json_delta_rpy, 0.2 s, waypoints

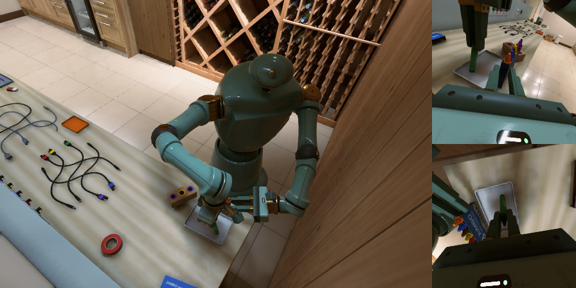R 636 -327 933, 1 0 -100, 77 -64 1, 14. L 585 -245 916, -31 -92 -25, -95 32 0, 20. Camera 954 -421 1658, -65 18 -74, 22 97 4

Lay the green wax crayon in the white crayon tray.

{"right": {"position": {"x": -20.2, "y": -21.1, "z": -15.0}, "rotation": {"roll": 0.0, "pitch": 0.2, "yaw": 0.0}, "grip": 0.11}, "left": {"position": {"x": -0.1, "y": -0.8, "z": 0.1}, "rotation": {"roll": -0.5, "pitch": -0.7, "yaw": 0.1}}}
